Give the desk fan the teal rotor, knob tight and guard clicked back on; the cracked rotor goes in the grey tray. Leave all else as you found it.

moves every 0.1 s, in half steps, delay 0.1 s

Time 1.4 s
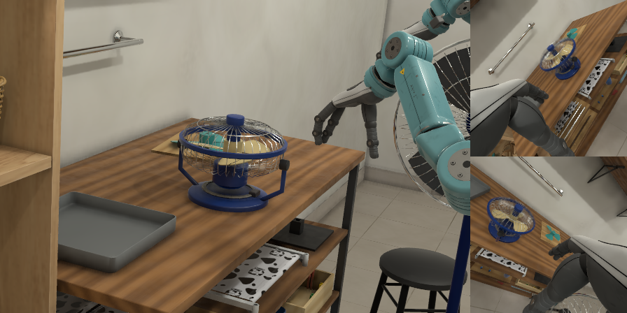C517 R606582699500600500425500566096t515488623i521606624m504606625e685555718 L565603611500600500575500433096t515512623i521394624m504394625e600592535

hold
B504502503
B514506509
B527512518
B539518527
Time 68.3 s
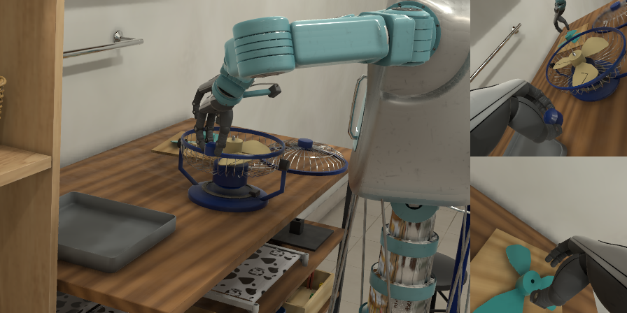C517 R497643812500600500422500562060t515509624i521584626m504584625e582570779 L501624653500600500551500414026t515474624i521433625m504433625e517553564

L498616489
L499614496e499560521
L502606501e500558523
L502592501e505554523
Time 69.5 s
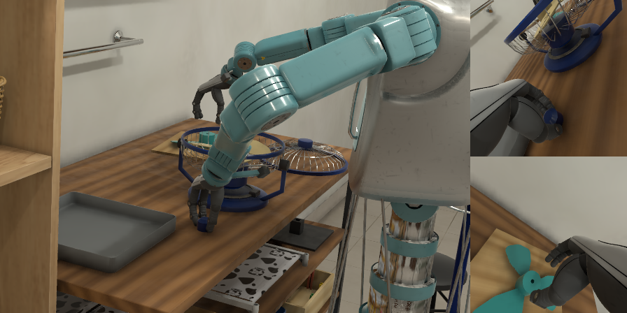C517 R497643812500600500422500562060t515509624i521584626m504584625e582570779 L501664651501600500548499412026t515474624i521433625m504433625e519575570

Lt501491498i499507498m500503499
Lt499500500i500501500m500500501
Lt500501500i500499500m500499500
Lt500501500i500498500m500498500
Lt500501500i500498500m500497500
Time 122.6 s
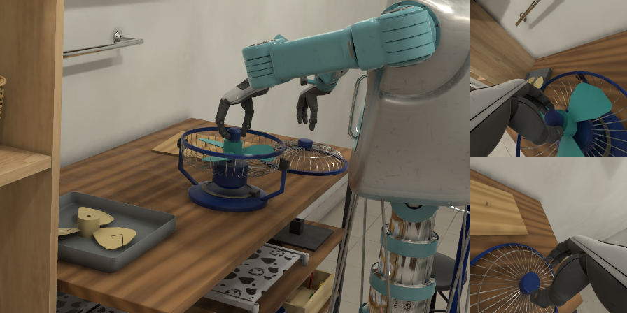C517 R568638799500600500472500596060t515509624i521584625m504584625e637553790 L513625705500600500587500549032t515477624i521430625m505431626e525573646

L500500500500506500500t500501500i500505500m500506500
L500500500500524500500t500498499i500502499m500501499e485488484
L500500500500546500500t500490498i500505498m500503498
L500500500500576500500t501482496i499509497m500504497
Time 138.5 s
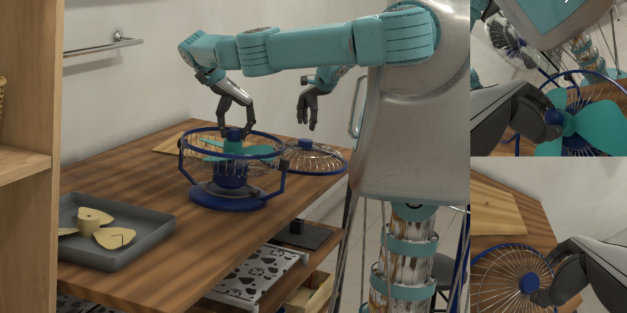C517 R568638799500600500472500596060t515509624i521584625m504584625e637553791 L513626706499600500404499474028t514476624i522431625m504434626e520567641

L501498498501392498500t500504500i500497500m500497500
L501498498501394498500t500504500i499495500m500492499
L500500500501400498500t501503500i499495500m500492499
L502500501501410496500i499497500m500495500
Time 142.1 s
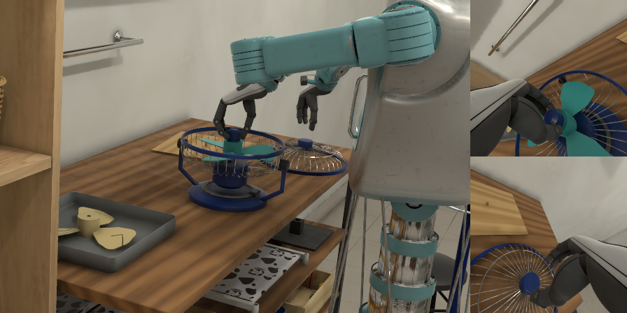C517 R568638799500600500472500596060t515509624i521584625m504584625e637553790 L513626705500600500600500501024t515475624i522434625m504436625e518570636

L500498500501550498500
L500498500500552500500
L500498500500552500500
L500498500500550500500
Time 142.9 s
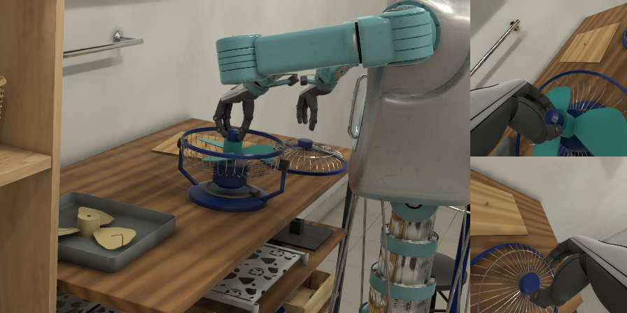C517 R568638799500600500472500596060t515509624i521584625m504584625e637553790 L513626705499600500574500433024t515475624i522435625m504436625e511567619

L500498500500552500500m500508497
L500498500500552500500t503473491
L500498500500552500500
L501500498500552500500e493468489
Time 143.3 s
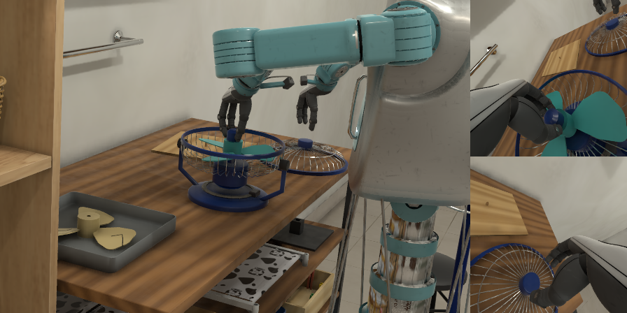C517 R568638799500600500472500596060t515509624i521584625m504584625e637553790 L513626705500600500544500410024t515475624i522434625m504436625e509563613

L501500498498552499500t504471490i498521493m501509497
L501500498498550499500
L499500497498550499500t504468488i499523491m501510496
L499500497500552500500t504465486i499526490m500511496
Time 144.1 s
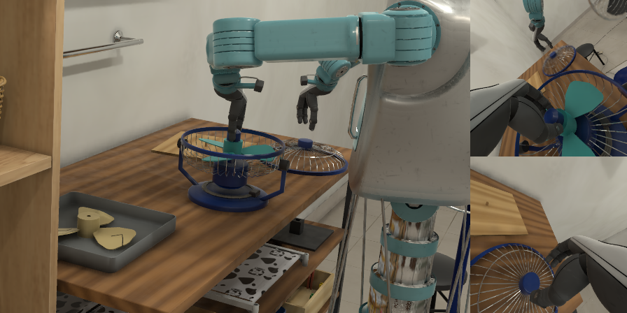C517 R568638799500600500472500596060t515509624i521584625m504584625e637553790 L513626705500600500472500404023t517474624i519434625m503437625e508560614

L501498498500554500500
L501498498499552502500t501467487i501526490m501510496
L500498500499552502500t500471489i501524491m501508496
L501498498499552502500t499473490i500522492m501508497
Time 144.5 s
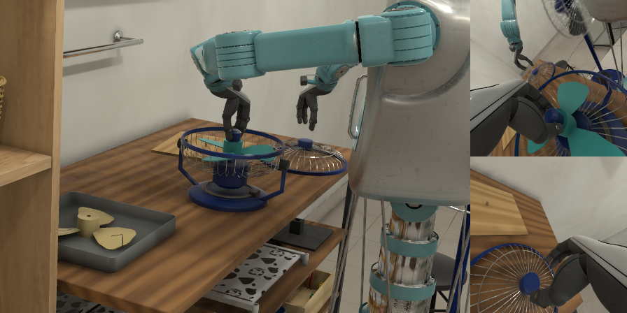C517 R568638799500600500472500596060t515509624i521584625m504584625e637553791 L513626705501600500438501421023t517474624i520434626m503437625e511566620

L501498498499552502500t501474491i497521493m501508497
L500498500499552502500t502475492i498520493
L498498499497552501500
L498498499499552502500
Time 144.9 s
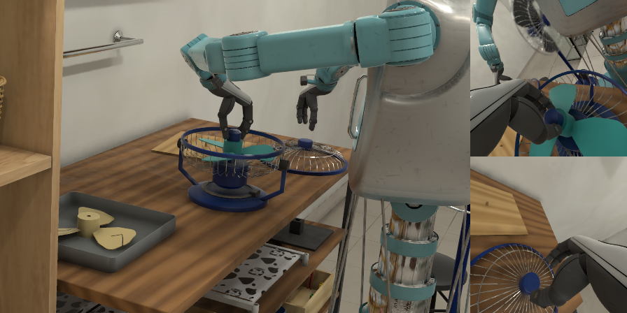C517 R568638799500600500472500596060t515509624i521584625m504584625e637553790 L513626705501600501414501449024t515474624i522434626m503436625e514567631

L498498499499552502500t502471489i498523491m501509496
L499498497499550502500t502467487i498525490m501510496
L499498497499532502500t502464485i498528489m501511495
L499498497499514502500
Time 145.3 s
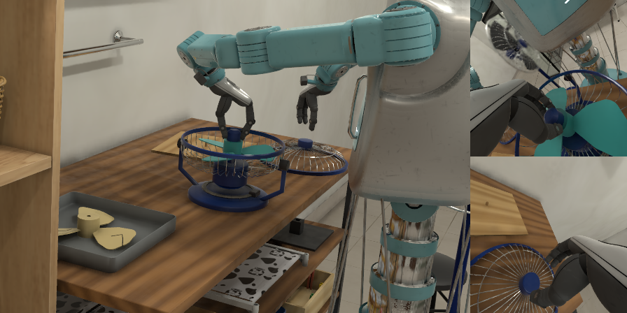C517 R568638799500600500472500596060t515509624i521584625m504584625e637553791 L513626706501600500401501483023t516474624i522434626m503437625e522566646

hold
Li488519491m501513494
hold
Lt502481494i493511496m501507497
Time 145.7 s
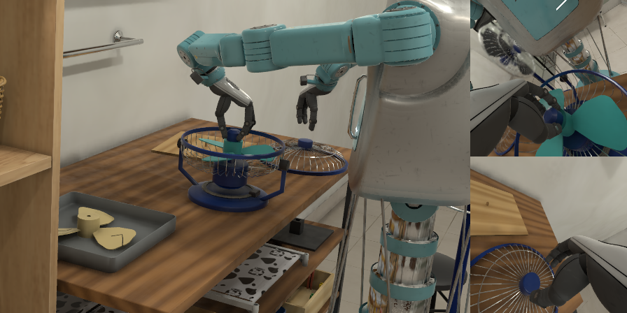C517 R568638799500600500472500596060t515509624i521584625m504584625e637553790 L513627705500600500401500489019t515472624i531440625m503436625e524565648

Lt502501500i505504499m501502500
L502498505500486500500t503502500i506503499m501501500
L501498503500464500500t502502500i503500499m501500500
L498498499499438502500t501501500i502499500m501498500e449508410
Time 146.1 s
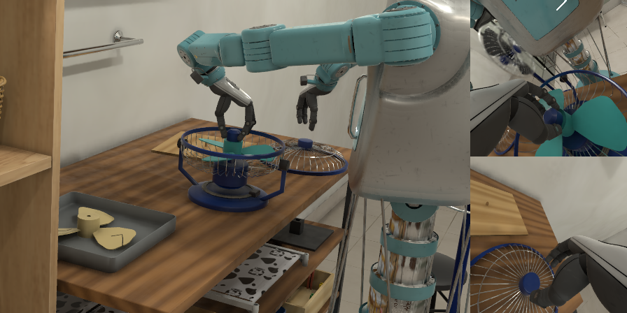C517 R568638799500600500472500596060t515509624i521584625m504584625e637553790 L513626705500600500401500486023t515475624i532439625m502435626e523565647

L498500499500412500500t501501500i501497500m501497500
L500500500502398501500t500507500i496489500m501492499e452502379
L500500500502396501500i490486500m501491499
L500500500503402499500t500504500i490490500m501494499e474466418
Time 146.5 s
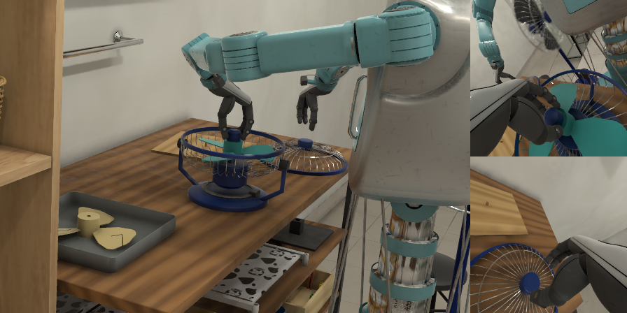C517 R568638799500600500472500596060t515509624i521584625m504584625e637553790 L513626705499600499424499435029t515477624i533435625m503430626e513567626

L500500500503412499500i494497500m501499500
L501500498501422498500i496501500
L503500499501428498500i498501501e493478478
L503500499501428498500e500518481
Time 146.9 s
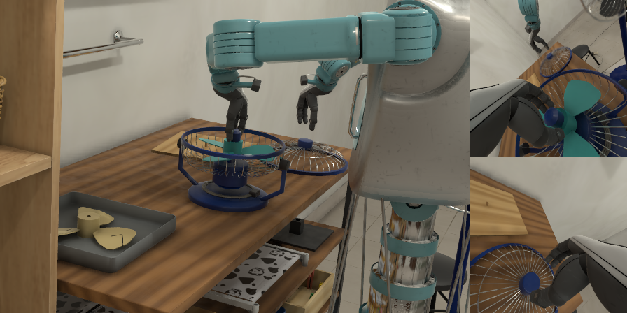C517 R568638799500600500472500596060t515509624i521584625m504584625e637553791 L513626705499600499478499403041t515481624i523425625m504425625e508559614

L502500501502422501500i499500500e508560484
L497500501502416501500e516576497
L495500502502402501500
L497498503500390500500
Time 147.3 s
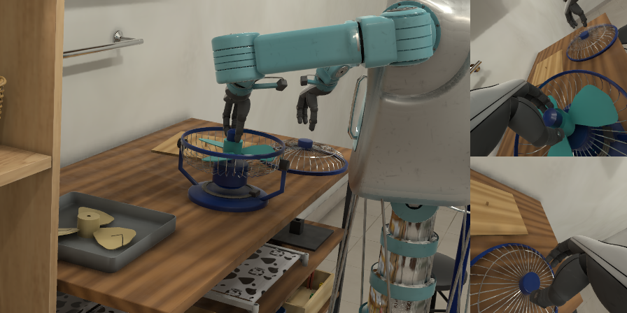C517 R568638799500600500472500596060t515509624i521584625m504584625e637554791 L514626705500600499531499405040t515481624i521426625m504426625e509568611

L499498502499384502500
L500500500499382502500e532524588
L500500500499382502500
L500500500499384502500e543506600
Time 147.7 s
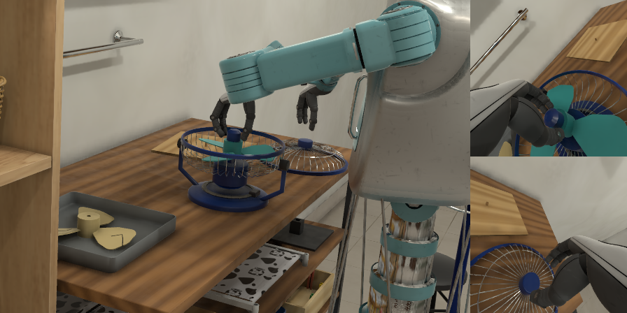C517 R568638799500600500472500596060t515509624i521584625m504584625e637553790 L513626705501600500590499457040t515481624i521426625m504426625e515576623

L502502501497384501500e542482602
L502500501497388501500e540466595
L502498501497426501500
L501500498497470501500
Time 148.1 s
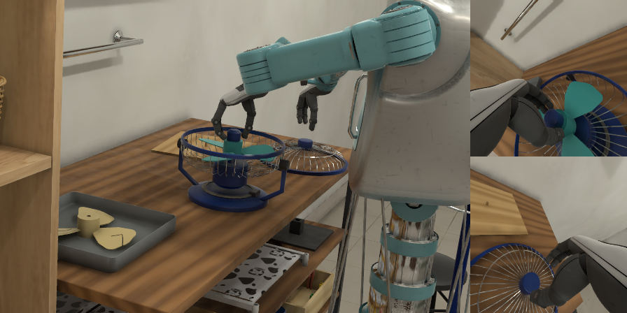C517 R568638799500600500472500596060t515509624i521584625m504584625e637553790 L513626705500600500593499537040t515481624i521426625m504426625e524574643

L499500497500494500500
hold
hold
Lt500496500i500504500m500504500
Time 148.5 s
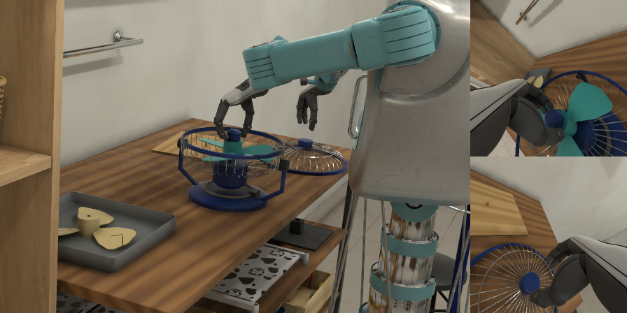C517 R568638799500600500472500596060t515509624i521584625m504584625e637553790 L513626705500600500587500549040t515481624i521426625m504426625e526573646

hold
Li500504500m500504500
L500500500500502500500t500497500i500504500m500504500
Lt500497500i500504500m500504500
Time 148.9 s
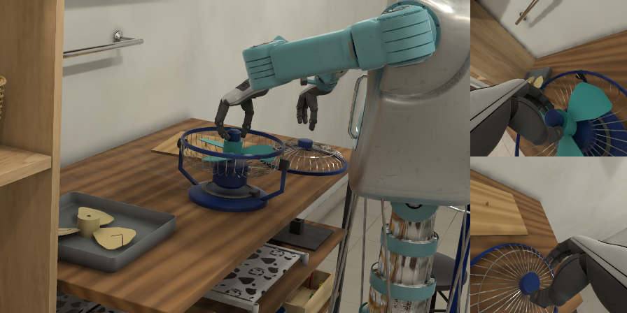C517 R568638799500600500472500596060t515509624i521584625m504584625e637553790 L513626705500600500587500549034t515478624i521429625m505429625e526573646

L500500500500504500500t500497500i500504500m500504500e494492498
L500500500500520500500t500502500i500499500m500504500
L500500500500536500500m500504500
L500500500500546500500t500493499i500505499m500501499
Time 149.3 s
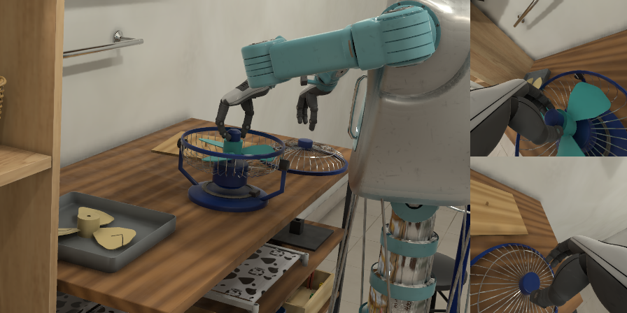C517 R568638799500600500472500596060t515509624i521584625m504584625e637553791 L513626705500600500590500544030t516477624i521432625m504433625e524572645

L499500502500550500500t501478495i499514497m500505498
L499500502500552500500t502476494i499515496m500506497
L500498500500552500500t501476493i499515495m500508497
L498498499500552500500t500474491i500518494m500508497
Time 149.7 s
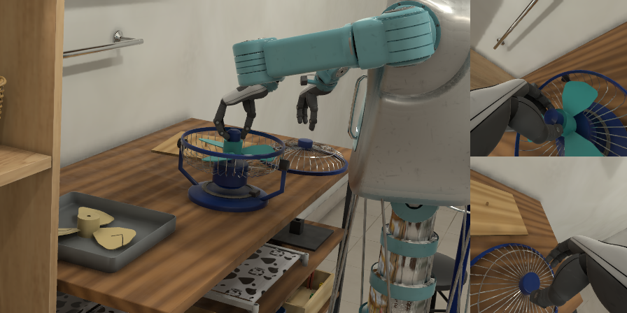C517 R568638799500600500472500596060t515509624i521584625m504584625e637553790 L513626705500600500599500510025t517474624i521433625m504435625e519571638

L499498502500550500500t498471489i500521493m501508497e482500460
L499498504500538500500t496468487i500523491m501508496
L500500500500494500500t493466486i500524490m501508496e502498505
Lt491467486i500525490
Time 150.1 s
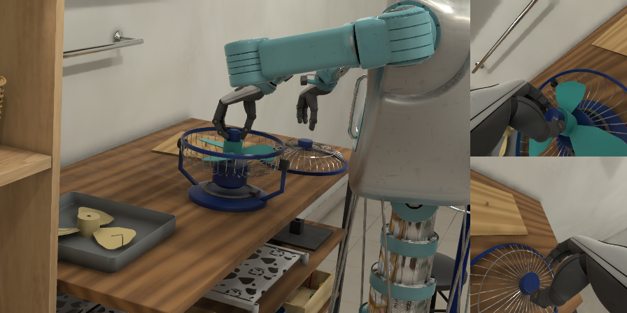C517 R568638799500600500472500596060t515509624i521584625m504584625e637553790 L513627704500600499598500478022t525473624i520433625m504438624e515570630

Lt490467486
hold
hold
R500510500 Lt496474490i501520493m501507497
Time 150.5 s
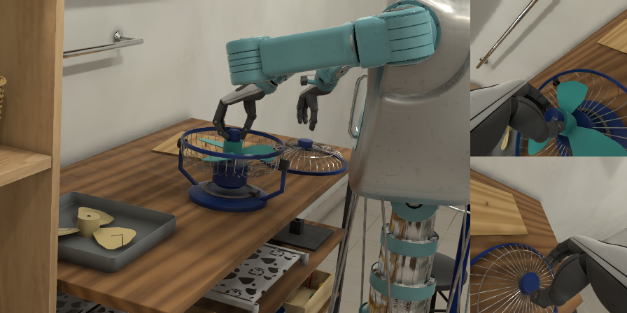C517 R568638799500600500472500596060t515509624i521584625m504584625e637553791 L514627705500600499599500487023t522473624i519433625m504437624e516570632

R501520503 Lt496489497i501508498m500503499
R501534503 Lt500501500i500499500m500499500
R501544503 L500496500
R500546500 L499488502t499501500i499498500m500498500
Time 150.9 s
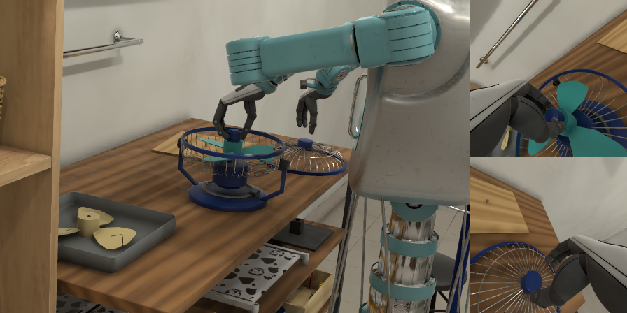C517 R569642799500600500472500596060t515509624i521584625m504584625e636555791 L513627705500600499599500487025t523474624i520432625m504437624e516570632

R500542500 L500474500t499501500i500498500m500498500
R500532500 L500456500t498504500i500495500m500494500
R500522500 L500442500t495510500i501490500m500486500
L500424500t494511500i501490500m500486500
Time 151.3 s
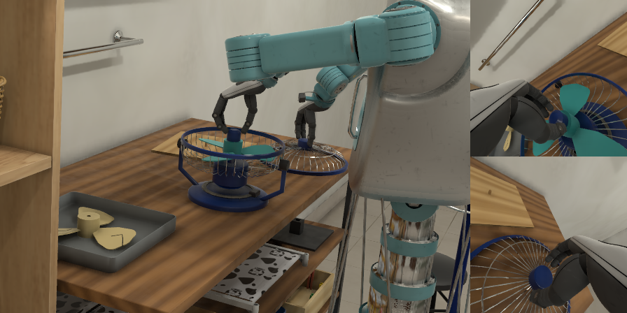C517 R568651799500600500472500596060t515509624i521584625m504584625e632559791 L513622705500600499599500486031t522477624i519429625m503433624e515568632

R500504500 L499414496t495507500i501494500e488452498
L490418475500506500500t497503500i501498500m501497500e478438473
L478434450500510500500m501499501e471436443
L467462425500514500500t499500500e470458413
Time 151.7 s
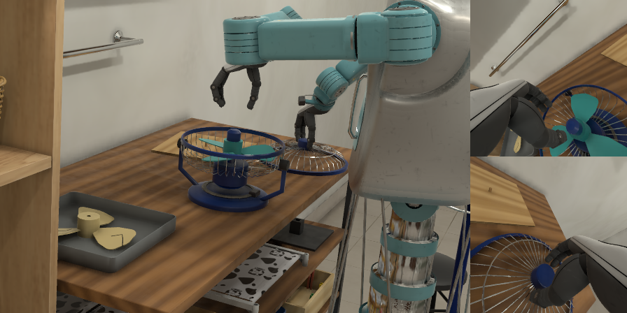C517 R569652800500600500472500596060t515509624i521584625m504584625e632560791 L513605703499600500599501484052t517487624i520420625m504420625e512558630

L462486410501518498500e475482391
L458498404499520497500e482496377
L456500402498518499500e494496375
L458502402500518500500e506508375
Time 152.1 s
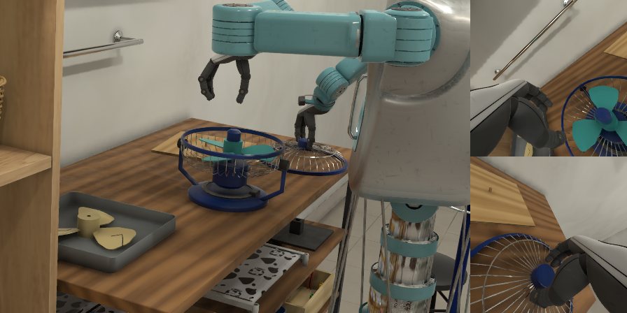C517 R568652799500600500472500596060t515509624i521584625m504584625e632560791 L505600686500600500596500473052t516487624i521420625m504419625e507552609

L458500404500518500500
L459500407500518500500
L461500412500516500500
L469502427500514500500
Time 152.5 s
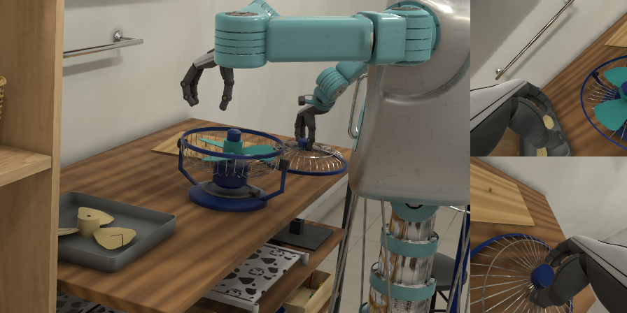C517 R568652799500600500472500596060t515509624i521584625m504584625e632560791 L495600663499600500591501459052t516487624i521420625m504419625e511553577

L474502442499512497500
L481500459499508497500
L487498472500504500500
L495500485
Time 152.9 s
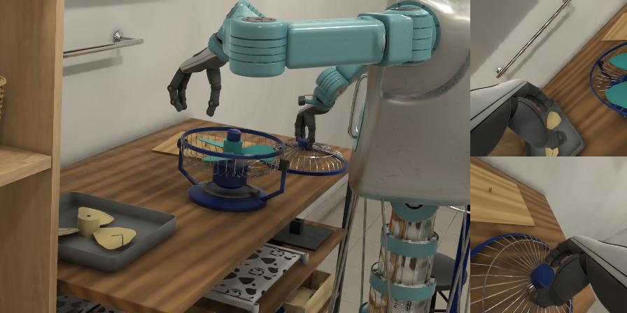C517 R569652799500600500472500596060t515509624i521584625m504584625e632560791 L490600653500600500588500452052t516487624i521420625m504419625e515553567

hold
hold
hold
Rt500507500i500495500m500495500
hold
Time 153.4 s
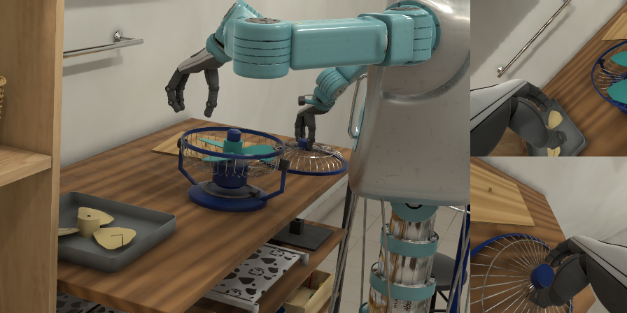C517 R569652799500600500472500596060t515509624i521584625m504584625e632560791 L489600651500600500588500452052t516487624i521420625m504419625e516553565

Ri500495500m500495500
Rt500504500i500495500m500495500
Rt500504500i500495500m500495500
Ri500495500m500495500
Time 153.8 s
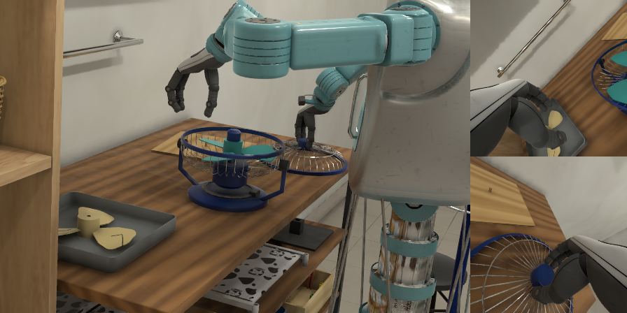C517 R569652799500600500472500596047t515516624i521578625m504578625e632560791 L489600651500600500588500452052t516487624i521420625m504419625e516553566

Rt500499500i500495500m500495500
Ri500495500m500495500
Ri500495500m500495500
Ri500501500m500495500
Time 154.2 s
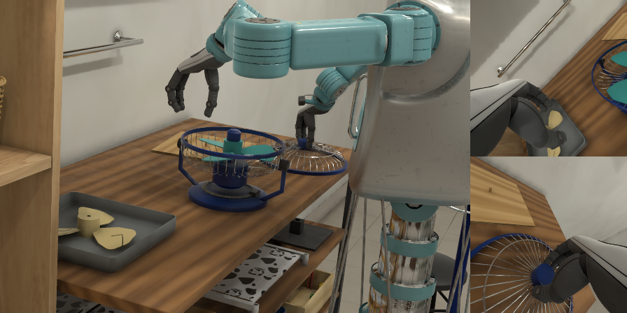C517 R568652799500600500472500596040t515516624i521572625m504571625e632560791 L489600651500600500588500452052t516487624i521420625m504419625e516553566

Ri500502500m500495500
Rt500502500i500499500m501500500
Rt501514498i500490498m500497498
Rt502527494i500483496m500494497
Rt503534490i499479493m500489496
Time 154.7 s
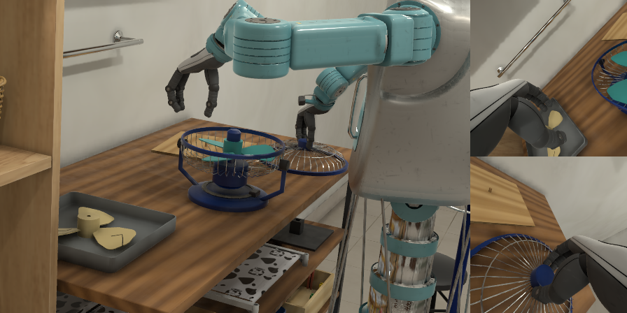C517 R569652799500600500472500596038t515516624i521570625m504569625e632560791 L490600651500600500588500452052t516487624i521420625m504419625e516553566

Rt502529493i499482495m500490497
R500492500t501523495i499485496m500491498
R500480500
R500462500
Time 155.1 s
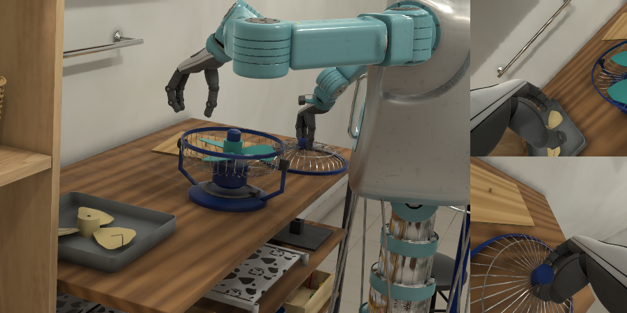C517 R569650799500600500472500596035t515519624i521569625m503568625e632559791 L489600651500600500588500452052t516487624i521420625m504419625e516553566

R500444500
R500424500t502525494i499484496m501491497
R499404502t502528493i499482495m501490497
R497394497500498500500t503531491i499480494m501489496
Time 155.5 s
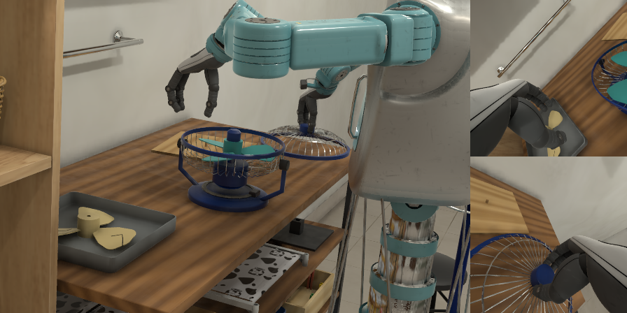C517 R569638799500600500472500596035t515519624i521569625m503568625e636554791 L489600651500600500588500452052t516487624i521420625m504419625e516553566

R493390491500496500500t503533490i499479493m501488496
R483394481500490500500
R470398470500484500500
R454412456500476500500
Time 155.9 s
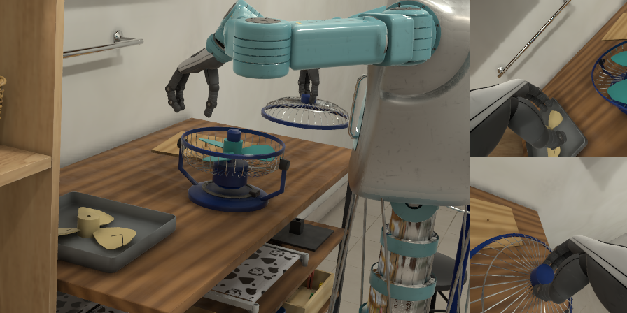C517 R565613796500600501466499594035t515519624i521569625m504568625e643547789 L490600651500600500588500452052t516487624i521420625m504419625e516553566

R441432441498470499500
R433454432498464499500
R428472428500462500500
R428486428500462500500
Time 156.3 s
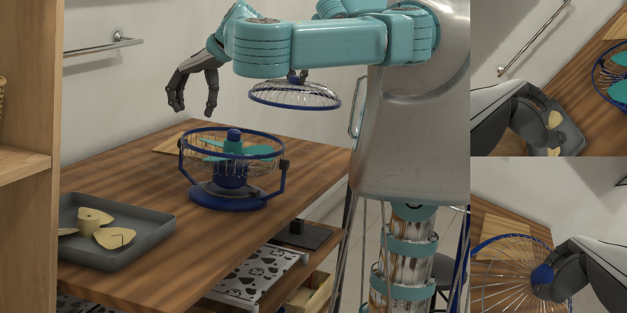C517 R554603785500600500447500585035t515519624i521569625m504568625e637549791 L489600651500600500588500452052t516487624i521420625m504419625e516553566

R429494426500462500500e427522508
R432498423500462500500
R436500422500460500500
R443502420498460499500
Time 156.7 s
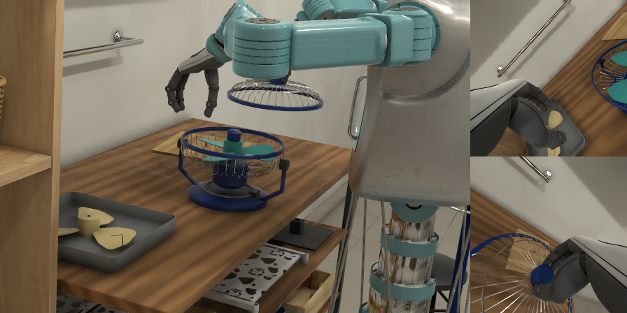C517 R539602769501600501426500567035t515519624i521569625m504568625e621554792 L489600651500600500588500452052t516487624i521420625m504419625e516553566

R446500419499462502500
R451498417499462502500
R454500414500462500500
R459500411498462499500
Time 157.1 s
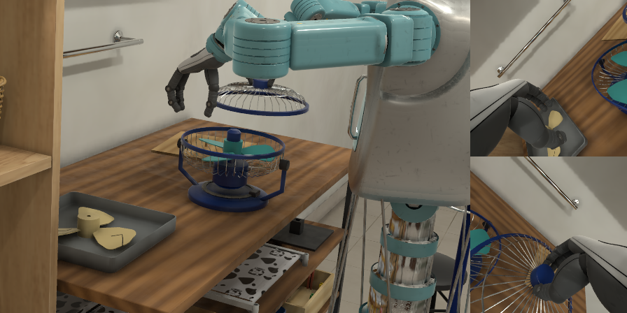C517 R528602752500600501410500544035t515519624i521569625m504568625e607559791 L489600651500600500588500452052t516487624i521420625m504419625e516553566

R464500411498460499500
R468498410499460502500
R473498408499462502500
R476500407500462500500
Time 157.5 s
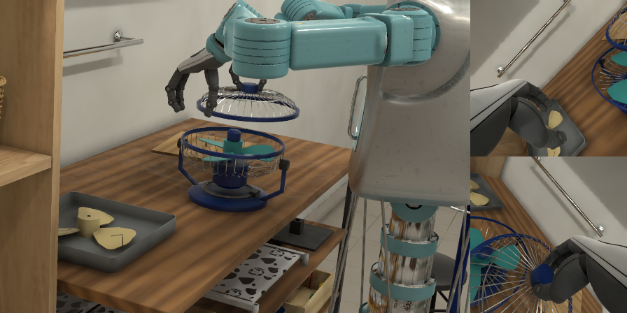C517 R520602733500600500401500516035t515519624i521569625m504568625e593562786 L489600651500600500588500452052t516487624i521420625m504419625e516553566

R476500407500462500500
R476500407500462500500
R477504411498464499500
R482518426497470501500
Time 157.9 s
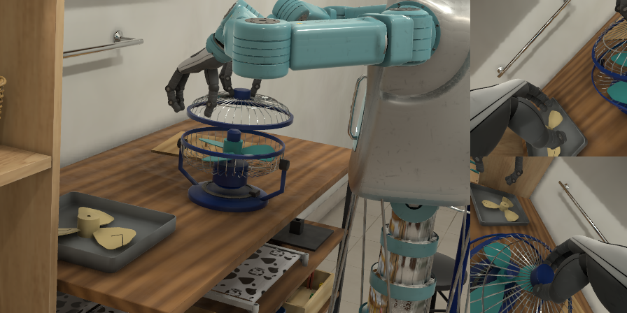C517 R515602714501600501401501489035t515519624i521569625m504568625e579564779 L489600651500600500588500452052t516487624i521420625m504419625e516553566

R488538451499478502500
R494544475500488500500
R499538491
R501524498
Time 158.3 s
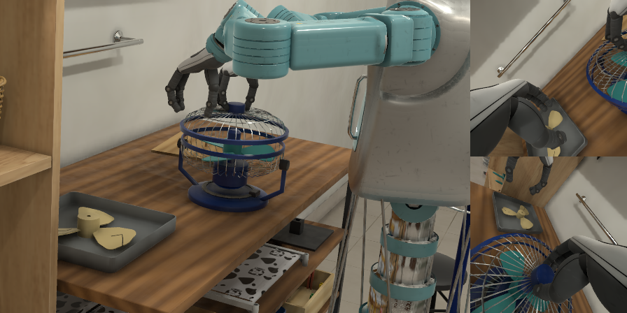C517 R512609705501600501403501476035t515519624i521569625m504568625e573567773 L489600651500600500588500452052t516487624i521420625m504419625e516553566

hold
hold
hold
hold
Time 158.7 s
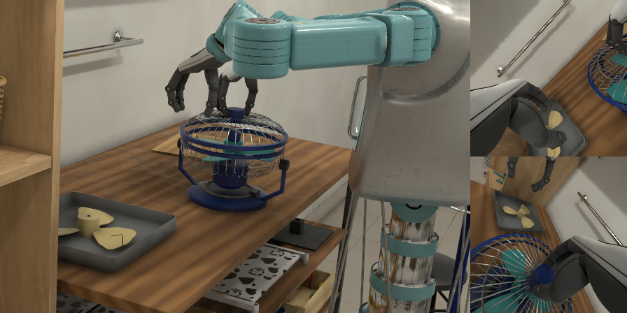C517 R513612704500600500403501476035t515519624i521569625m504568625e574569773 L489600651500600500588500452052t516487624i521420625m504419625e516553566

R501502503
R501504503
R501508503
R500510500
R500510500
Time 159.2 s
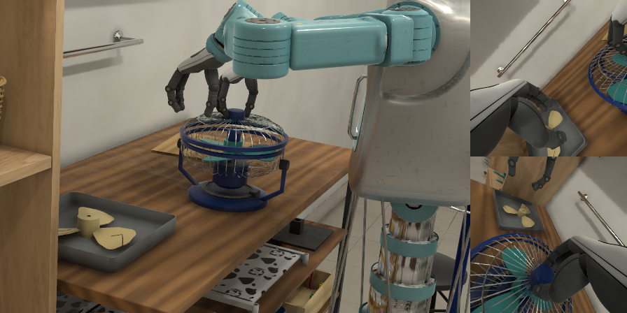C517 R513613705501600500403501476035t515519624i521569625m504568625e574570773 L489600651500600500588500452052t516487624i521420625m504419625e516553566

R500510500
R500510500
R500510500
R500510500
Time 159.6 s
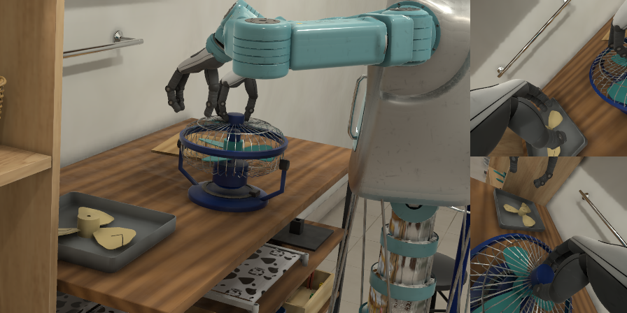C517 R513615705500600500403501476035t515519624i521569625m504568625e575571773 L489600651500600500588500452052t516487624i521420625m504419625e516553566

R500512500
R500514500
R500518500
R500522500
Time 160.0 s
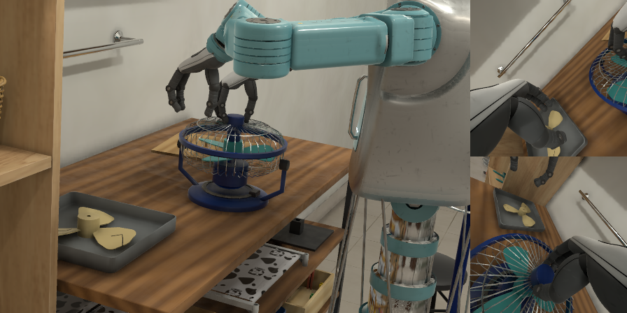C517 R512616705499600500403499476035t515518624i521568625m504568625e575572773 L490600651500600500588500452052t516487624i521420625m504419625e516553566

R502526501
R502532501
R502536501
R497500501500500500500
R500500500501500498500
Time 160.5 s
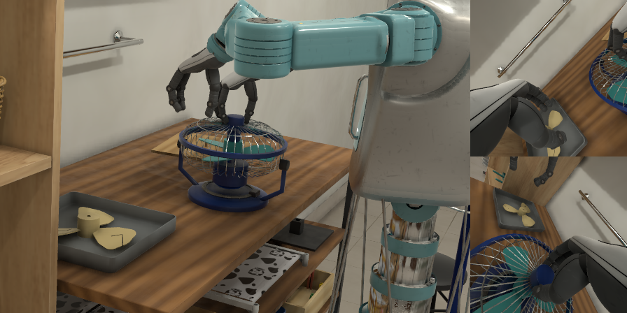C517 R512616705499600500403499476035t515517624i521567625m504567625e575572773 L490600651500600500588500452052t516487624i521420625m504419625e516553566

hold
hold
hold
hold
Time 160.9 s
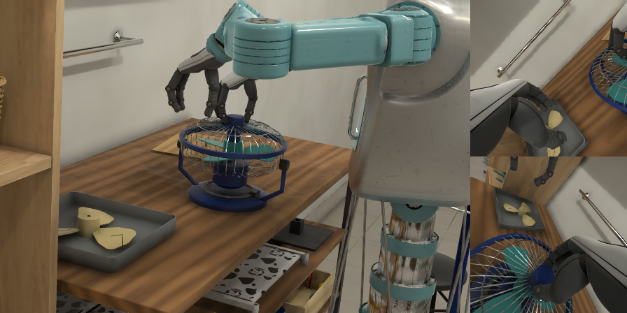C517 R512616705500600500403500476035t515518624i521567625m504567625e575572773 L490600651500600500588500452052t516487624i521420625m504419625e516553566

R502498501
hold
R500496500
R500492500
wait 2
R500496500t501517497i499490497m500495498
R500500500t500501500i500499500m500499500
Rt500499500i500501500m500501500
R502498501t500499500i500502500m500502500
